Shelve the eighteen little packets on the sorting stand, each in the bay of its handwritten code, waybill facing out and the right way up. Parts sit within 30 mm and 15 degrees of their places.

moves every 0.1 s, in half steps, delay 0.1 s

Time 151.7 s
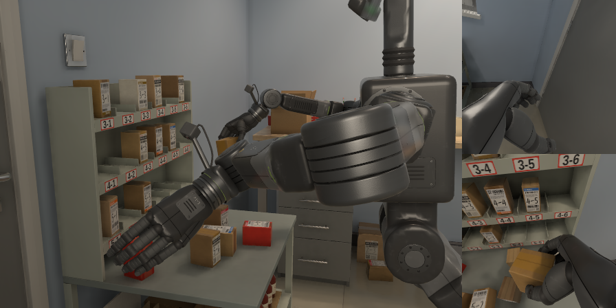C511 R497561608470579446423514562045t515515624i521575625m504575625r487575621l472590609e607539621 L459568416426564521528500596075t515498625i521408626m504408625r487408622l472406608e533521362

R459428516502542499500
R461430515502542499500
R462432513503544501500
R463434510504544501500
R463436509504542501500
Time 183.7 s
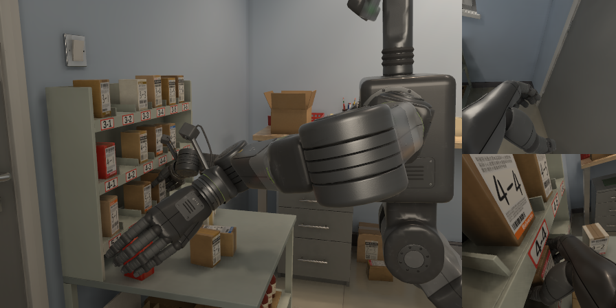C511 R435593598423560521527501596048t515515624i521578625m503578625r487578621l472575609e543573565 L459568415426564521528500596075t515498625i521408626m504408625r487408622l472406608e533521362

hold
hold
Rt500508499i500496500m500498500r500499500 Lt500501500r500502500l500502501
R503500503t499500500i499500500m499500500r500501500 Lt500496500i500502500m500502500
R503498503t500499500i500501500m500501500l500501500 Lt500499500l500501500
Rt500499500i500502500m500502500r500502500l500502500 Lt500498500i500501500m500501500
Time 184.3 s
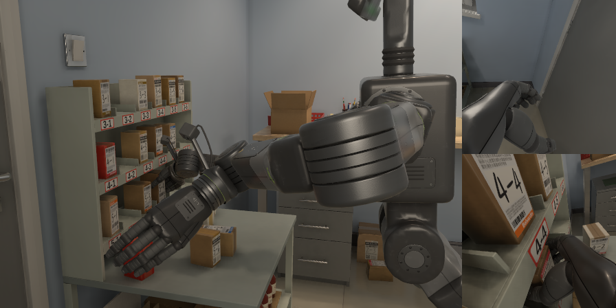C511 R435593598423560521527500596050t515513625i521578625m503578625r487578621l472575609e543573565 L459568415426564521528500596073t515497625i521409625m504409625r487409622l472408608e533521362

Rt500499500i500503500m500503500r500503500l500503500 Lt500493500i500504500m500503500
Rt500498500i500503500m500503500r500503500l500504500 Lt500499500i500501500m500501500
Rt500492500i500508500m500508500r500508500l500512500 Lt500494500i500504500m500502500
R506496500t500489500i500511500m501511500r500512500l500516498 L499498503t500503500i500499500m500499500
R525498493t500491500r500510500l500512498 L481508513498502494500
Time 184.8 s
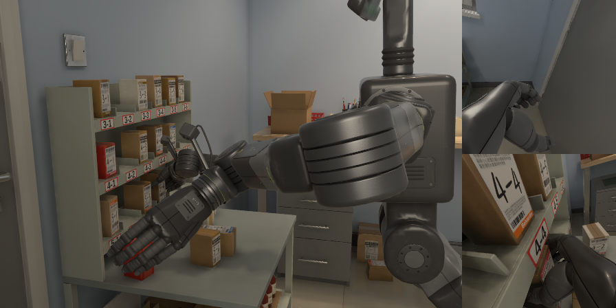C511 R435593598423560521527501596062t515508625i521585626m503585625r487585622l472585610e543573565 L459568416426564521528500596065t515492625i521412625m504411625r487409622l473411609e533521362

R550502485 L460518524494506487500e457498528
R576502480t500499500 L437528538491510480500
R597500480 L425536547490510476500
R611496483499502498500e585554526 L418540551490510476500
R617496490e588546529 L419542553489512474500
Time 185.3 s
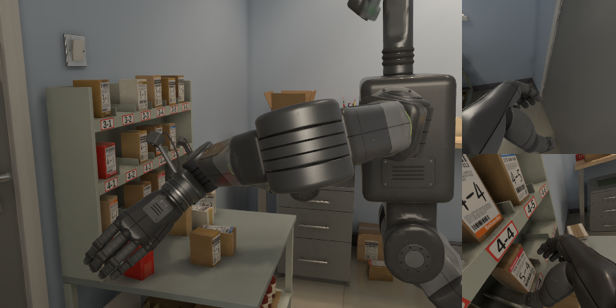C511 R451594594423560521527501596075t515502625i521592625m504592625r487592621l472594608e555583568 L446575423438575521533501594070t515496625i521411626m504410625r487409622l473411609e522520370

R615488503501502497500e585536532 L419540553489512474500
R614480518501502496500e584526535 L421542553489512474500
R606466538e577512546 L421542553490510476500
R597456554499500496500 L426538549490510478500
R591448562 L438534542494508481500l499497499
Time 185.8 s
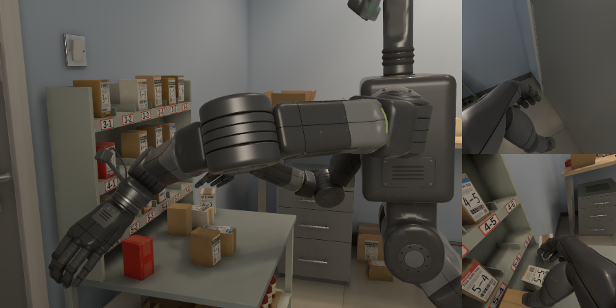C511 R478589597425562523529500596075t515502625i521592625m504592625r487592621l472594608e576591576 L426587436458589519543501590070t515496625i521411626m504410625r487409622l473411609e504519389

R590444560497500497500 L454524533495506485500
R593442555e567482553 L475514519
R593444550499498498500 L492502507497502499500
R594446546 L501498497
R590450541
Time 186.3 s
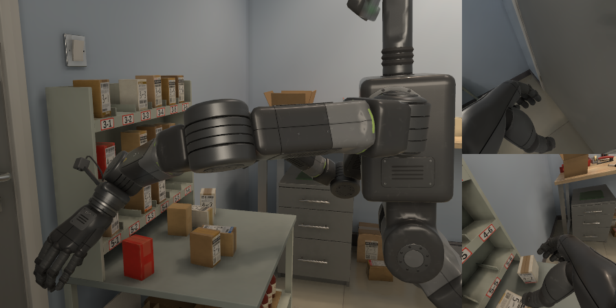C511 R501576611426564521528501596075t515502625i521592625m504592625r487592621l472594608e593588589 L418592442467593517546500589070t515496625i521411626m504410625r487409622l473410609e497522402

R577456533501500497500
R557466525e544480523
R532480514e526486514
Re511494507
hold
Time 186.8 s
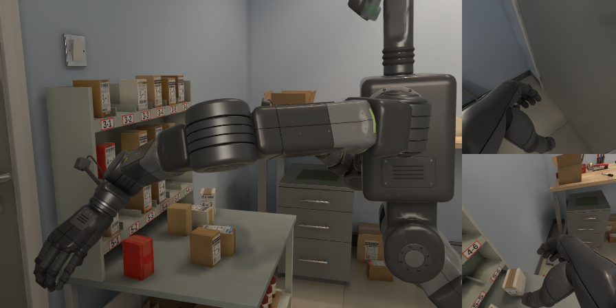C511 R516568618426565521527500596075t515502625i521592625m504592625r487592621l472594608e607584596 L418592442467593517546500589070t515496625i521411626m504410625r487409622l473410609e497522402

L502498499
hold
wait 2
L503498497
hold
hold
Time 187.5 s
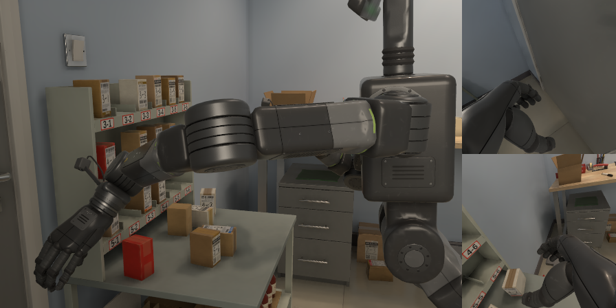C511 R516568618427565521527500596075t515502625i521592625m504592625r487592621l472594608e607584596 L418592442467593517546500589070t515496625i521411626m504410625r487409622l473410609e497522402

hold
B500499500
B500494500
B500484500
B499472499
B499461499
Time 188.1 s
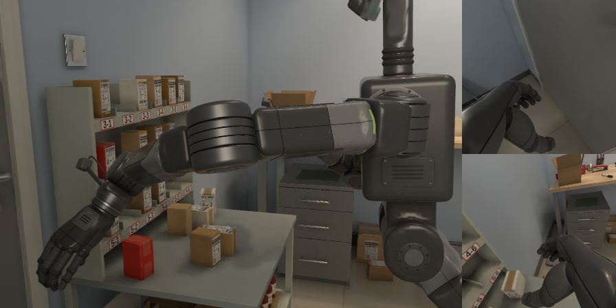C511 R516567620427564521527499596075t515502625i521592625m504592625r487592621l472594608e607584598 L419593444467593518546500589070t515496625i521411626m504410625r487409622l473410609e498522404

B499451499
B499443499
B499438499
B499435499
L501498497 B499433498
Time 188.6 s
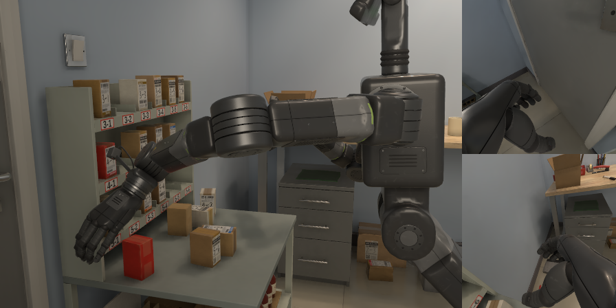C511 R525568648427565521528500596075t515502625i521592625m504592625r487592621l472594608e615584623 L427592473467593517547500588070t515496625i521411626m504410625r487409622l473410609e505522429

B499435498
B499438498
B499445499
B499451499
B500460500
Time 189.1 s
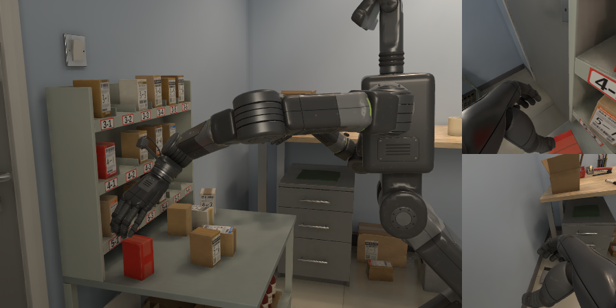C511 R536568680427565522528500596075t515502625i521592625m504592625r487592621l472594608e625584654 L437592504467593517547501588070t515496625i521411626m504410625r487409622l473410609e514522461

B500472500
B500484500
hold
hold
hold
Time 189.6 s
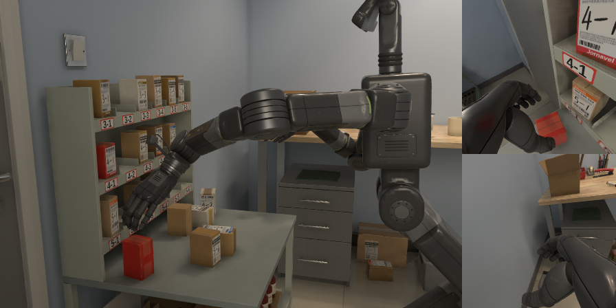C511 R539568689427564522528500596075t515502625i521592625m504592625r487592621l472594608e629584666 L439592514467593517547500588070t515496625i521411626m504410625r487409622l473410609e518522473

hold
hold
hold
hold
hold
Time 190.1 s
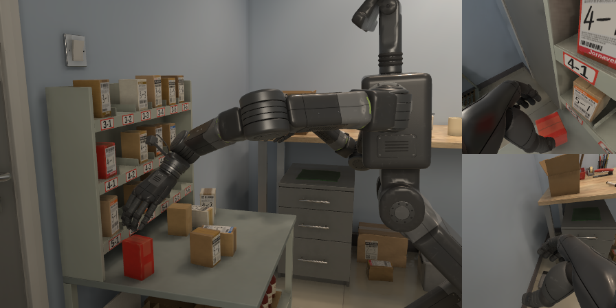C511 R539568689427565522528500596075t515502625i521592625m504592625r487592621l472594608e629584666 L439592514467593517547500588070t515496625i521411626m504410625r487409622l473410609e518522473

L500524500
L499550503
L498570505
L492570507
L491566505e491534530
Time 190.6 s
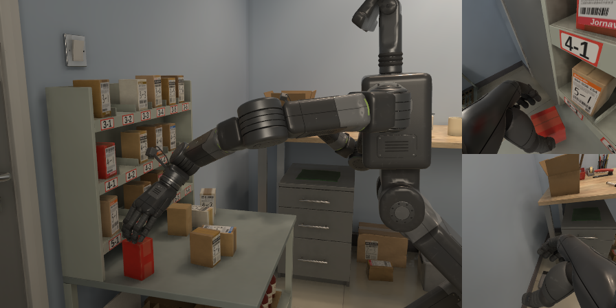C511 R539568689427565522528500596075t515502625i521592625m504592625r487592621l472594608e629584666 L439602515467593518547500588070t515496625i521411626m504410625r487409622l473410609e517527475

L493554504e496526525
L494540502e496520520
L496528501
L498514501
hold
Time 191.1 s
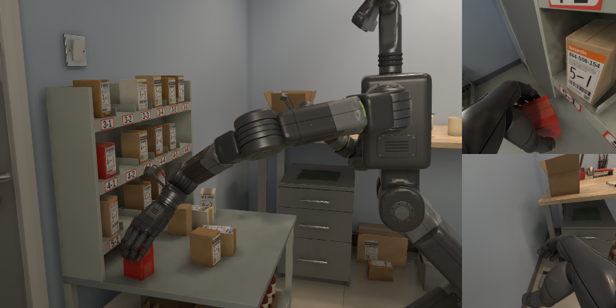C511 R539568689427565522528500596075t515502625i521592625m504592625r487592621l472594608e629584666 L437614516467593517547500588070t515496625i521411626m504410625r487409622l473410609e516534481

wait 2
Lt500497500i500504500m500505500r500505500l500504500
Ll500504500
Li500504500m500505500r500505500l500502500
Lt500497500i500505500m500505500r500505500
Lt500497500i500505500m500505500r500505500l499497498
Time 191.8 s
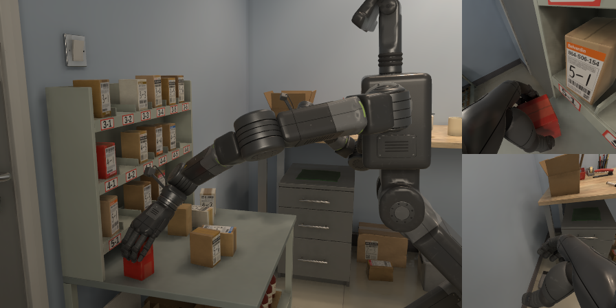C511 R539568689427565522528500596075t515502625i521592625m504592625r487592621l472594608e629584666 L437614516467593517547500588064t515494625i521414625m504415625r487414622l473417611e516534482

Li500505500m500505500r500505500l499496498
Lt500497500i500505500m500505500r500505500l499492498
Lt500496500i500505500m500505500r500505500
Li500505500m500505500r500505500
Lt500496500i500505500m499505500r500505500
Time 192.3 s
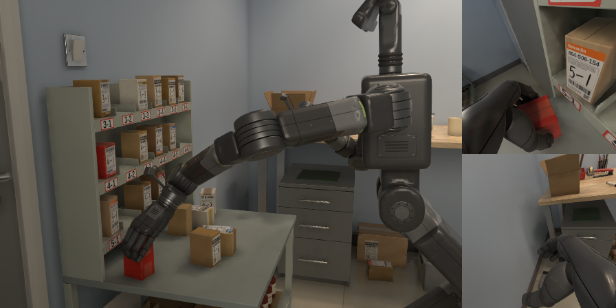C511 R539568689427565522528500596075t515502625i521592625m504592625r487592621l472594608e629584666 L437614516467593517547500588052t515489625i521422626m504422625r487422622l473412610e516534482

Lt500501500i500506500m499500500r500505500
Lt500497500i500501500m500500499r500505500
Lt500490499i500503499m500501499r500501500
Lt501483498i500504499m500504499r500501500l500501500
L502486499502504499500i500506499r500502499
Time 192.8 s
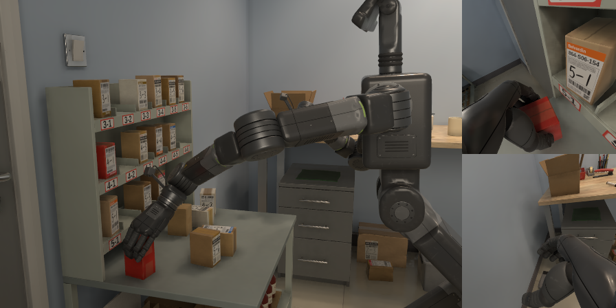C511 R539568689427565522528500596075t515502625i521592625m504592625r487592621l472594608e629584666 L437614516467593517547500588048t515489625i521426626m504425625r487427622l473409609e516534482

L504468499501508497500t500484498i500509499m500505500
L508454497502516495500l500502500
L516456497504528492500
L522466497503536490500r500502500
L528474497503540490500l500502500
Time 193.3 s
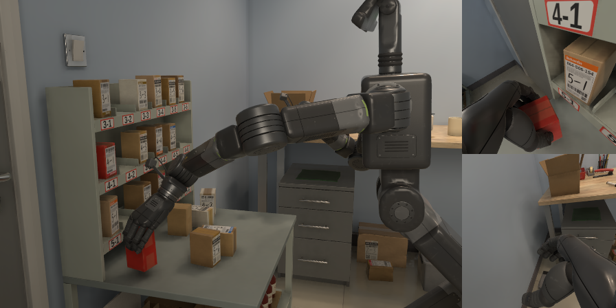C511 R539568689427565522528500596075t515502625i521592625m504592625r487592621l472594608e629584666 L438608516472593522557497582046t516487624i521426626m504426626r487426622l473412609e517530475

L533478497503540490500e524474447
L537480496503542490500e525476449
L537482498503540490500e526480453
L540484499504540492500t499485498m501505498r501503499l500502500e530486452
L544486498504540492500e531488454
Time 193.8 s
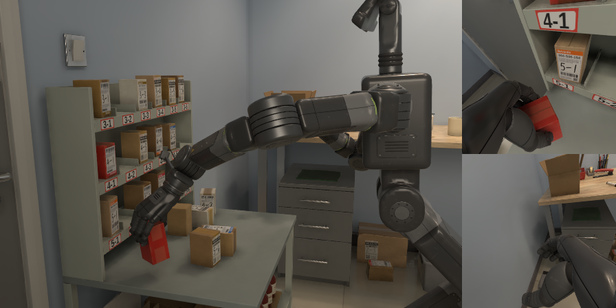C511 R539568689427565522528500596075t515502625i521592625m504592625r487592621l472594608e629584666 L447603515489594531581490558046t516487624i521426626m504426626r487426622l473414609e523524463

L546488497504542492500e531490455
L547488496504542492500e532490457
L549488496502542495500r500502500l500501500e529492462
L551488495503540497500e530494464
L553490495503542497500e534494463
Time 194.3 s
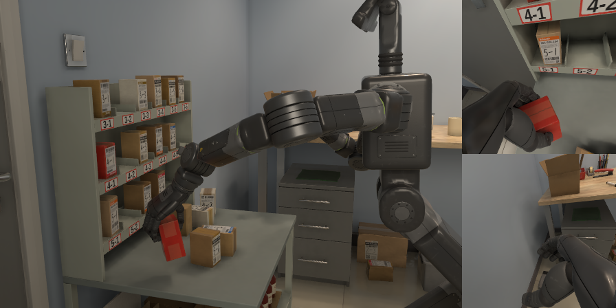C511 R539568689427565522528500596075t515502625i521592625m504592625r487592621l472594608e629584666 L458600515507594534595484526046t515487624i521426626m504426625r488426622l473416609e530522452

L555492494503542497500
L554492492501542497500l500501500
L554494490501542497500
L554494490502542499500
L554496490502542499500
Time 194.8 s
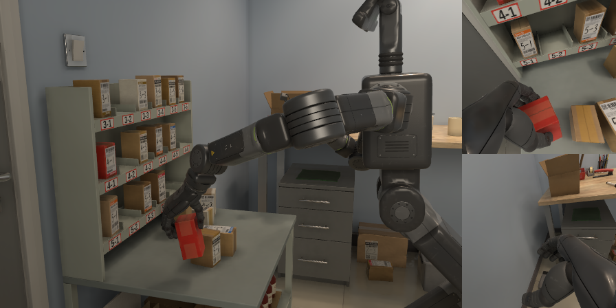C511 R539568689427564522528500596075t515502625i521592625m504592625r487592621l472594608e629584666 L472599513521593531598481491046t515487624i521426626m504426625r488426622l473418609e539521444

L553496488502542499500l500502500
L550498487502542499500
L547500490503542501500
L544502493503542501500
L541502497505542502500t500485498l500502500
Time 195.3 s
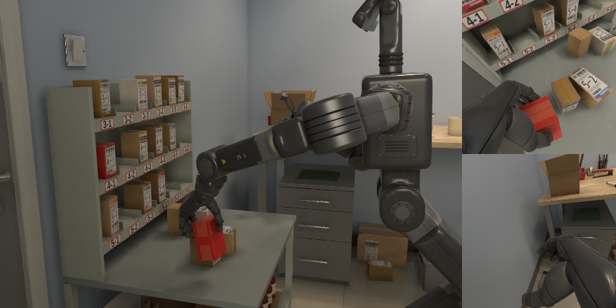C511 R539568689427564522528500596075t515502625i521592625m504592625r487592621l472594608e629584666 L484598510530592525590482460046t515487624i521426626m504426625r488426622l473420609e546523438

L540504499505542502500
L537506504505542502500
L535508509505542502500
L534510512505542502500t501485498l500502500e493502504
L534510514507542502500e488502508
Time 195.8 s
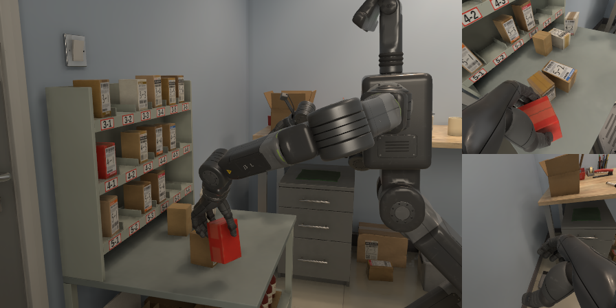C511 R539568689427564522528500596075t515502625i521592625m504592625r487592621l472594608e629584666 L495600510535592516570486430046t515487624i521426626m504426625r488426622l473422609e548525436

L532510514508540504500
L532512514508540504500
L530514513508540504500
L528514514510540503500
L528516514510540503500
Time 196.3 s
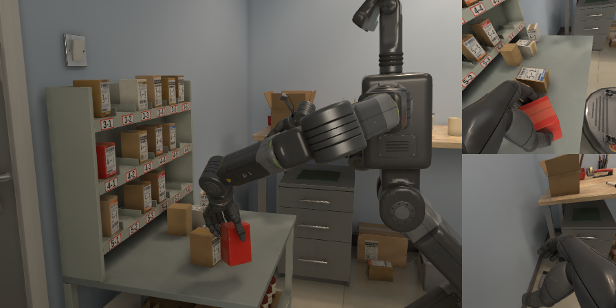C511 R539568689427564522528500596075t515502625i521592625m504592625r487592621l472594608e629583666 L503603513537592508538493408046t516487624i521426626m504426625r488426622l472423609e545527439

L526512514510536503500
L521512512507530502500
L515506507504520501500
hold
hold
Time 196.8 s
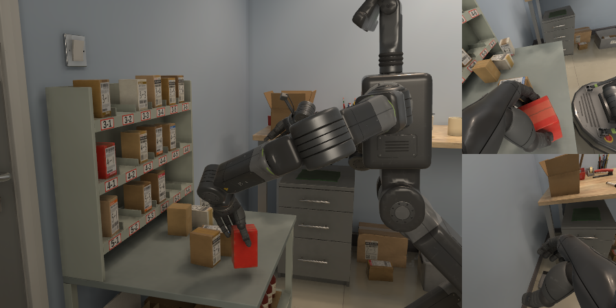C511 R539568689427564522528500596075t515502625i521592625m504592625r487592621l472594608e629583666 L509607516537593504511500401046t516487624i521426626m504426625r488426622l472423609e541530442

hold
hold
hold
L498500501
hold
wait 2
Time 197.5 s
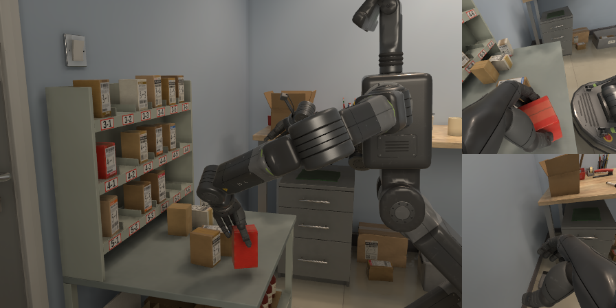C511 R539568689427564522528500596075t515502625i521592625m504592625r487592621l472594608e629583666 L509607516537593504511500401046t516487624i521426626m504426625r488426622l472423609e541530442

L501514502
L501528504503500501500
L501532504e489508510
L501526504
L499520503
L501514502
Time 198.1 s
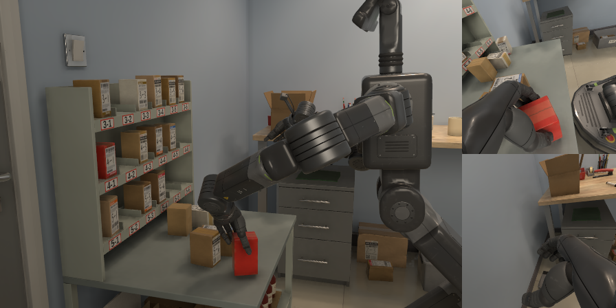C511 R539568689427565522528500596075t515502625i521592625m504592625r487592621l472594608e629584666 L509613516537593505511501401046t516487624i521426626m504426625r488426622l472423609e539531443

L500506500
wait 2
Lt499488499i500506499m500503500l500501500
L502500499t500496500i500502500m500501500r500501500
Lt500501500i500499500m500499500r500499500l500499500
L502498499t500501500i500499500m500499500r500498500l500498500
Lt500502500i500498500m500498500r500498500l500497500
L500496500t500502500i500498500m500498500r500497500l500496500
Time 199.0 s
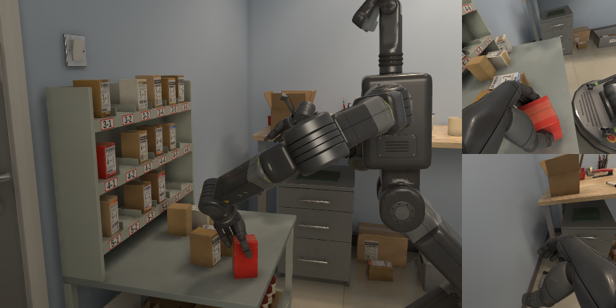C511 R539568689427564522528500596075t515502625i521592625m504592625r487592621l472594608e629584666 L509614516537593505511501401049t516489625i521424626m505425625r488425622l472423609e539532444

L496482501500498500500t500505500i500493500m500493500r500493500l500492500
L494464502502496499500t500509500i500487500m500488500r500486500l500488500
L492448503504494501500t499507500m500489500l501492500
L490438501504492501500t499502500
L485422501507486502500l500498500
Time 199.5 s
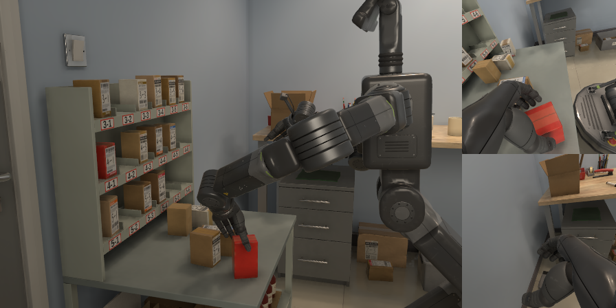C511 R539568689427564522528500596075t515502625i521592625m504592625r487592621l472594608e629584666 L508607517537593508514503401070t515497625i522412626m504412625r488411622l473410609e541531442

L482414498510480503500
L482426496513472506500
L484452497515466506500
L487482500516462505500
L492504501516462505500
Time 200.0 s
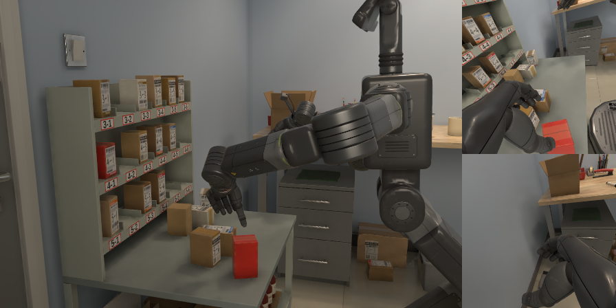C511 R539568689427564522528500596075t515502625i521592625m504592625r487592621l472594608e629584666 L504591517529592524535513407070t515496625i522411626m504411625r488410622l473410609e550526435

L494518502515460506500
L497522503512460504500
L499518504512460504500
L502514506510462505500
L504508505510460505500
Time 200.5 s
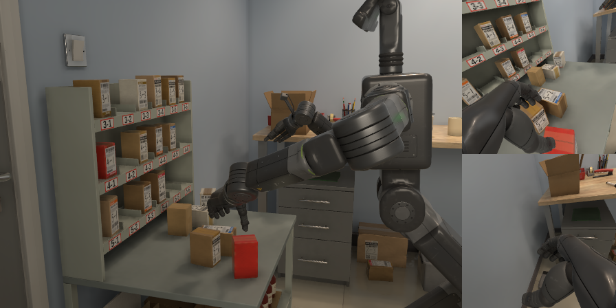C511 R539568689427564522528500596075t515502625i521592625m504592625r487592621l472594608e629584666 L502595518514589543563525426070t515496625i522411626m504411625r488410622l473410609e558527431

L504502505512462504500
L503498501510472503500
L501498502505484502500
L499498503503492501500
L499498503503494501500
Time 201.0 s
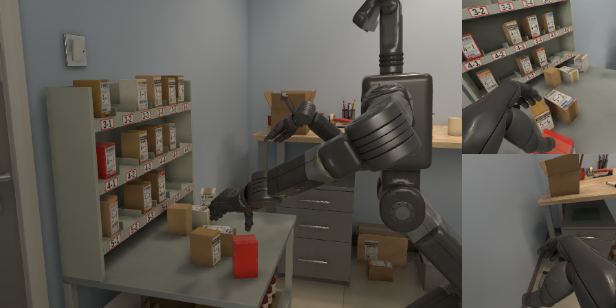C511 R539568689427564522528500596075t515502625i521592625m504592625r487592621l472594608e629584666 L502596519500586551577532445070t515496625i522411626m504411625r488410622l473410609e563526428

L501498502503492501500
L501498502503492501500
L500498500503492501500
L500498500503492501500
L500498500503492501500e504500499
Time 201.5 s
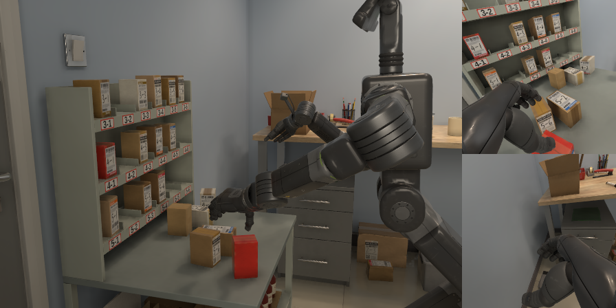C511 R539568689427564522528500596075t515502625i521592625m504592625r487592621l472594608e629584666 L502595519496585552581534451070t515496625i521411626m504411625r488410622l473410609e564526428

L501498502505490502500e504500501
L501496504510478503500e504500499
L502494506512468504500e503502501
L504496507512462504500e499508503
L504498507512462504500e493514504
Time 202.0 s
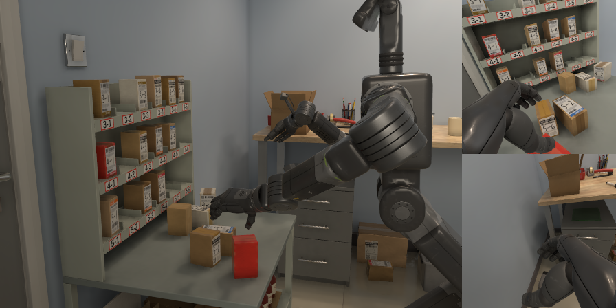C511 R539568689427564522528500596075t515502625i521592625m504592625r487592621l472594608e629584666 L502594520484581556587539469070t515496625i521411626m504411625r488410622l473410609e565526428

Re498502501 L502500506512462504500e503536501
L502500506515462506500
L503504503515456507500
L506508498520446508500
L508508493522440509500
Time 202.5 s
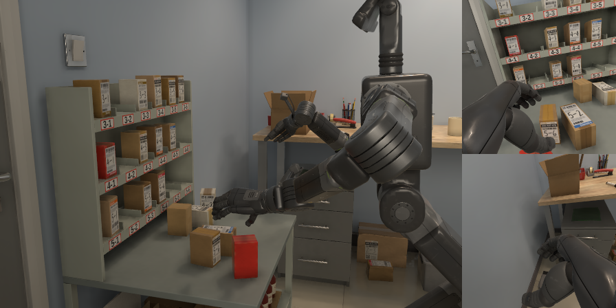C511 R539568689427564522528500596075t515502625i521592625m504592625r487592621l472594608e629584666 L502594522467575557590544494070t515496625i521411626m504411625r488410622l473410609e564531428

L510508492520446508500
L507506496517456507500
L505506496515462506500
L507506496515464506500
L508504493515464507500
